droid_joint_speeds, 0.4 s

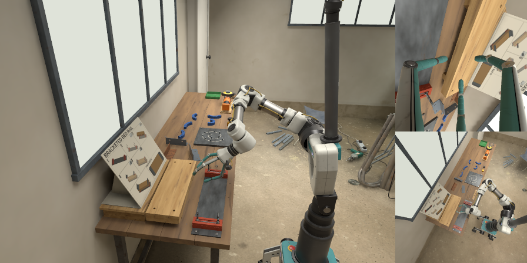R joints 123 21 -102 115 -120 79 -73, 625 36 124, 73 4 -68, 68 -16 72, 80, tips 0 -46 199, 40 23 199, -40 23 200. Torso joints 212. Base. Camera 432 1161 907, 16 -89 -43, -98 -18 0

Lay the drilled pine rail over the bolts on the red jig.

[-0.16, -0.27, -0.20, -0.11, -0.26, 0.01, 0.03, 0.54, 0.000, 0.000, 0.000, 0.000, 0.000, 0.000, 0.000, 0.000, 0.000, 0.001, 0.000, 0.000, 0.000]
